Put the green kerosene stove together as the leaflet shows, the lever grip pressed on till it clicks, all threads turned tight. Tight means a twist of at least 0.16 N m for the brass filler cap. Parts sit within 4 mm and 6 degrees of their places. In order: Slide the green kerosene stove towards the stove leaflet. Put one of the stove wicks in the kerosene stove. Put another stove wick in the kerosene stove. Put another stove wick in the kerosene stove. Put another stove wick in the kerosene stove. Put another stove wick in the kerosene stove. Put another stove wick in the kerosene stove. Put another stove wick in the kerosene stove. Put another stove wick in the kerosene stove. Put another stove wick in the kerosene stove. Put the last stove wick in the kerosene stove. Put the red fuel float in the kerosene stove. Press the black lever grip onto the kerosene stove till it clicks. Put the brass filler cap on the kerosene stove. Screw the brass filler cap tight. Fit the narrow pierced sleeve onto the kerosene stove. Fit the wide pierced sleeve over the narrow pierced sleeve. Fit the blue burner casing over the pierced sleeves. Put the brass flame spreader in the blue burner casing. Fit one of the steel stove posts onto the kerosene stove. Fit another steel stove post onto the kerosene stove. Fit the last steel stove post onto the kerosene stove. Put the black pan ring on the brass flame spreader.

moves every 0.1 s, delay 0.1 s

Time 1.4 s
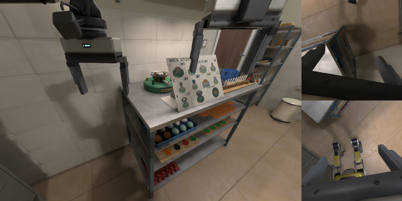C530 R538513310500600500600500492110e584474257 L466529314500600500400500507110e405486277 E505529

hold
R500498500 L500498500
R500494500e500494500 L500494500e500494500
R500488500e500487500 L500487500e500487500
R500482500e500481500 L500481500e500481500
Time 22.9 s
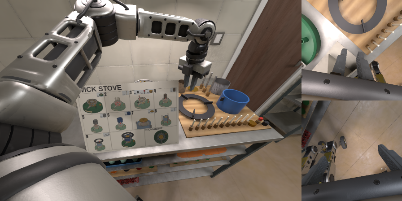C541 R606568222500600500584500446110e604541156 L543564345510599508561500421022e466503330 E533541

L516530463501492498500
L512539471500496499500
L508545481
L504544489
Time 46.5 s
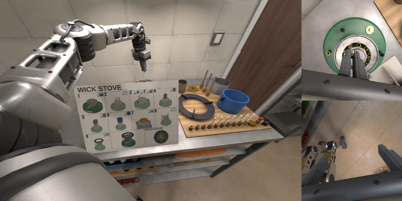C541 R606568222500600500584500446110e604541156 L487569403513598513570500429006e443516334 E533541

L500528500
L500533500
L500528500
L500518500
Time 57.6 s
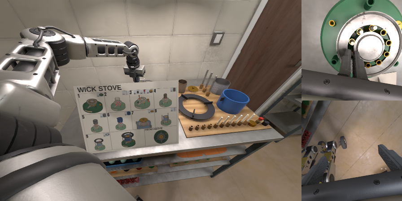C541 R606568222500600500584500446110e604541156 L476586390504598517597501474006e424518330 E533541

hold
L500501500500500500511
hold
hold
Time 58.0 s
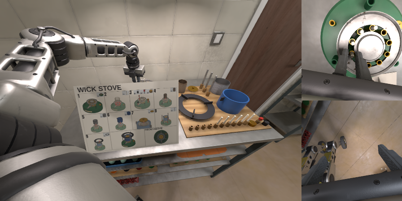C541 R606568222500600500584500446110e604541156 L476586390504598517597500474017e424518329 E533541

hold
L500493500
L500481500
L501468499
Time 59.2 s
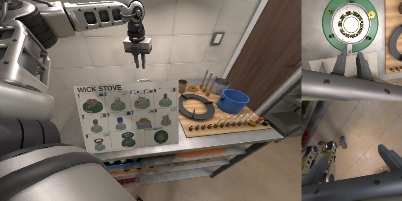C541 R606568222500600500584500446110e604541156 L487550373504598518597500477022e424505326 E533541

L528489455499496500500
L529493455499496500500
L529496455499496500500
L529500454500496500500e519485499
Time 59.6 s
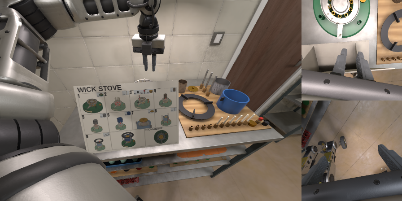C541 R606568222500600500584500446110e604541156 L499546354503598518599500483022e427500325 E533541

L529503454500496500500e522484499
L528509455499496500500e525486500
L528515457499496499500e527490501
L525524461499496500500e529494502
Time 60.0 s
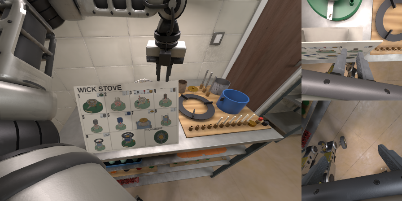C541 R606568222500600500584500446110e604541156 L511549335501598518599501489022e436494325 E533541

L522532465
L518539472
L513545480500500499500
L507544488
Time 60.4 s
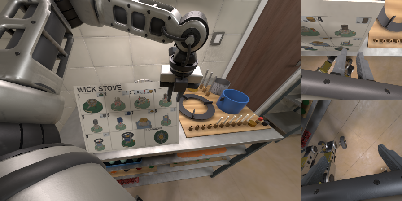C541 R606568222500600500584500446110e604541156 L520563321501598517600501491022e449493326 E533541

L503537494
L501524498
L500510500
L500502500
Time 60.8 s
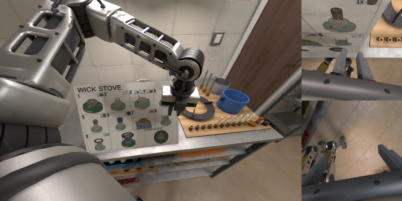C541 R606568222500600500584500446110e604541156 L521576319501598518600500491022e455498329 E533541

hold
hold
B500500497
B500500490
B500500480
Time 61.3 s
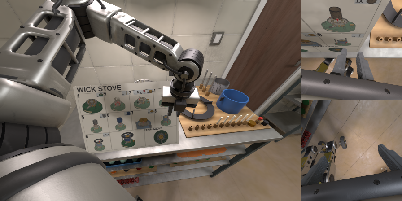C541 R606568222500600500584500446110e604541156 L521576319502598518600500491022e455498329 E533541

R500500499 B500500469
L501500500 B500500459
B500500450
B500500442
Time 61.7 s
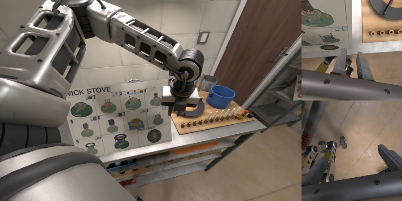C541 R606568222500600500584500446110e605541158 L521576319502598518600500491022e453498328 E533541

R500500499 B500500434
B500500428
L501500499 B500500424
B500500421
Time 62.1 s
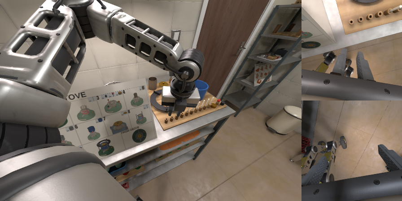C541 R606568222500600500584500446110e606542159 L521576319501598518600500491022e452498328 E533541

B500500419
B500500418
B500500420
B500500423
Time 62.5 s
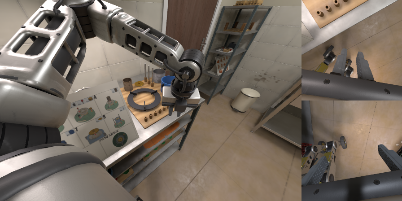C541 R606568222500600500584500446110e606542159 L521576319501598517600500491022e452498328 E533541

B500500427
B500500433
B500500440
B500500448
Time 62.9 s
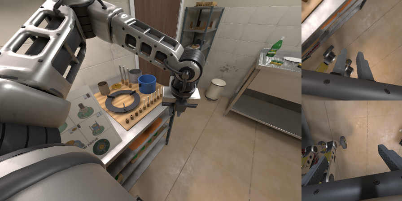C541 R606568222500600500584500446110e605542158 L521576319501598518600500491022e453498328 E533541

L499500501 B500500456
R500500501 B500500466
B500500477
B500500488
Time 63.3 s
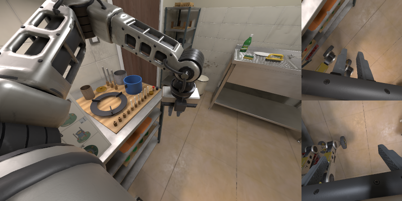C541 R606568222500600500584500446110e604542157 L521576319501598518600500491022e454498329 E533541

R500500501 L499500500 B503500497
B510500500
L500500501 B522500501
B534500500
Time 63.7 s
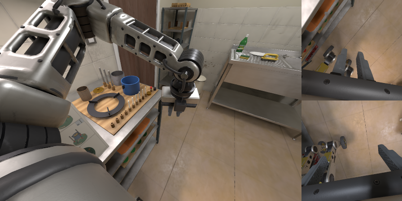C541 R606568222500600500584500446110e604541156 L521576319502598518600500491022e455499329 E533541

B544500500
B552500500
B559500500
B564500500
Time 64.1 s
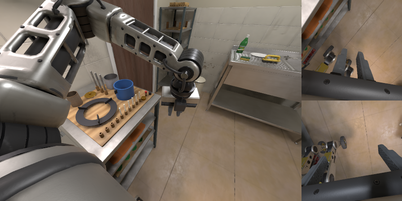C541 R606568222500600500584500446110e603541154 L521576319502598518600500491022e454498327 E533541

B567500500
B568500500
B566500500
B562500501
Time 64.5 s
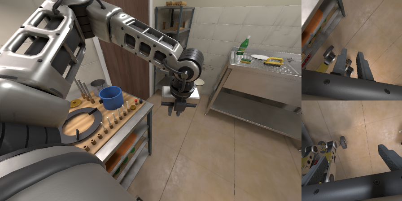C541 R606568222500600500584500446110e602541153 L521576319502598518600500491022e453498326 E533541

B556500501
B548500500
B539500500
B529500500
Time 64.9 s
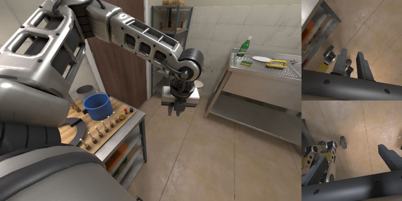C541 R606568222500600500584500446110e604541156 L521576319501598517600500491022e455498329 E533541

B518500500
B507500501
B501500506
B499500514
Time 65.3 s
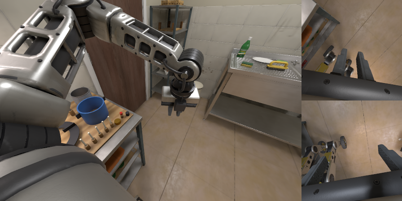C541 R606568222500600500584500446110e604541156 L521576319501598517600500491022e455498329 E533541

B500500524
B500500534
R500500501 L499500500 B500500543
L499500500500499500500 B500500551
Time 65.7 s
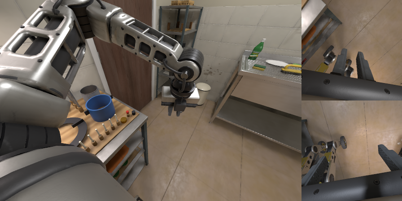C541 R606568222500600500584500446110e603541154 L521576319501598518600500491022e457498330 E533541

B501500559
R500500501 B501500565
L499500500 B500500571
L499500500 B500500575
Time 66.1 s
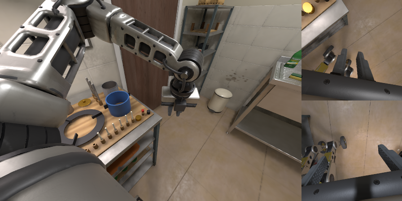C541 R606568223500600500584500446110e603541153 L521576319501598518600500492022e458498330 E533541

B500500579
B500500581
B500500583
B500500583
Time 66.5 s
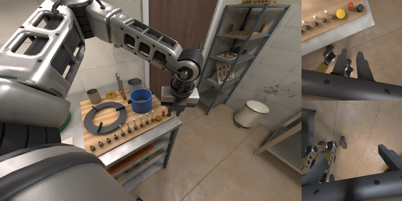C541 R606568223500600500584500446110e602541153 L521576319501598517600500492022e458498330 E533541

B500500581
B500500578
R500500500 B500500575
B500500570
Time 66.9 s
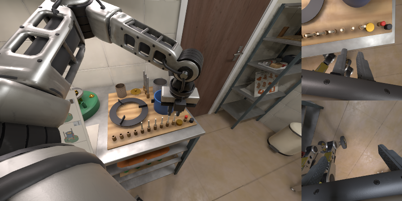C541 R606568223500600500584500446110e603541153 L521576319501598517600500492022e458498330 E533541

B500500564
B500500557
B500500550
B500500542
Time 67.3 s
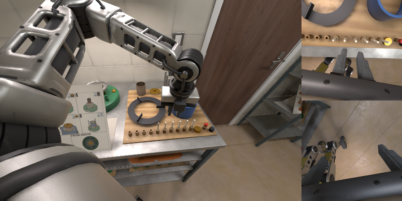C541 R606568223500600500584500446110e603541154 L521576319501598517600500492022e457498330 E533541

R500500499 B500500533
B500500523
L501500500 B500500513
R500500499 Le502497498
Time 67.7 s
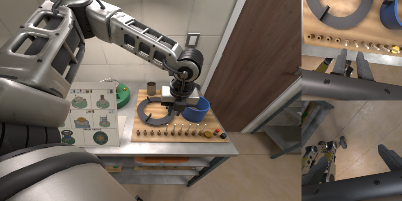C541 R606568222500600500584500446110e604541156 L521576319501598518600500492022e455498329 E533541

L501500499
hold
hold
hold
L497508501500499500500
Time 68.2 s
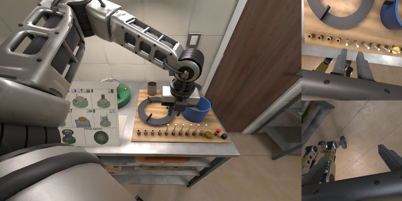C541 R606568222500600500584500446110e604541156 L521576319501598517600500492022e455497329 E533541

L495517502
L493524502500498500500
L493527502500497500500
L495526502
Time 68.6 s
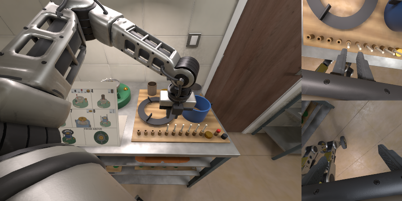C541 R606568222500600500584500446110e604541156 L519582319501598518600500494022e455500330 E533541

L497521501
L499512500
hold
hold
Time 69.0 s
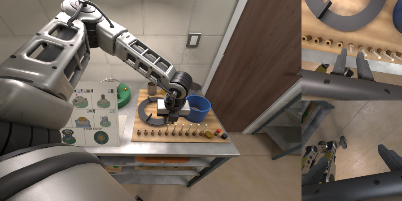C541 R606568222500600500584500446110e604541156 L518591320501598518600500496022e456505332 E533541

hold
L500507500
L500515500
L500517500
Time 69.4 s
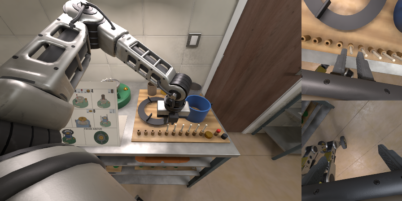C541 R606568222500600500584500446110e604541156 L518593320501598518600500496022e457505332 E533541

L500514500499500500500
L500508500e503502500
L500503500
hold
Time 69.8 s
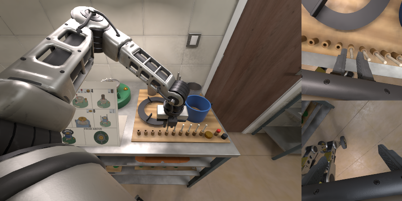C541 R606568222500600500584500446110e604541156 L518598320501599517600500496022e459508333 E533541

L500500499500500500485
hold
L500500500
L500500500500500500497
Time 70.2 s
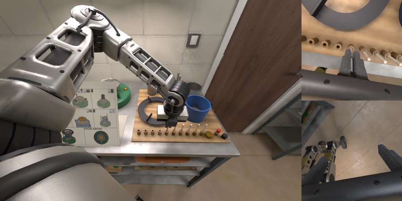C541 R606567222500600500584500446110e604541156 L518598320501599517600500496006e459508332 E533541

hold
hold
L500498500500500500506
L500488501
L499476502
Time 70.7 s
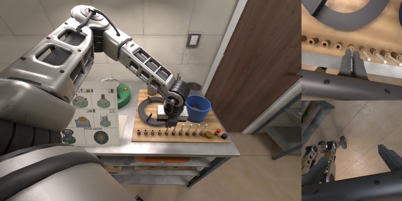C541 R606567222500600500584500446110e604541156 L518598320501599517600500496006e459507332 E533541

L491467509
L481465518
L472470527500497500500
L466478534500494500500e454497493
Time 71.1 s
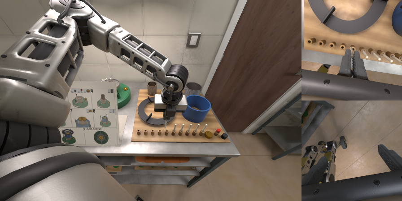C541 R606568222500600500584500446110e604541156 L514585324501599517600500496006e449502331 E533541

L462484537500491500500e454503492
L462487538500491500500e455515493
L461489538501491501500e458518492
L461490538501492501500
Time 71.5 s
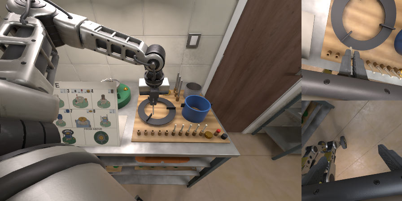C541 R606568222500600500584500446110e604541156 L499577338500599516600499507006e429505328 E533541

L462490538501493501500
L461491538500493501500e473518491
L461491538500492500500e477516491
L461491538500492500500
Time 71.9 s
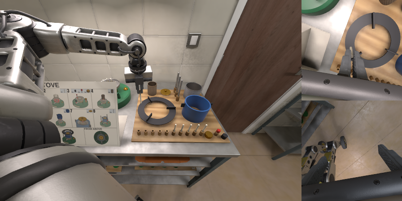C541 R606568222500600500584500446110e604541156 L482573355497599517598500518006e415512324 E533541

L462490538501493500500
L462490538501493501500
L461490538501493501500
L461491538500493500500
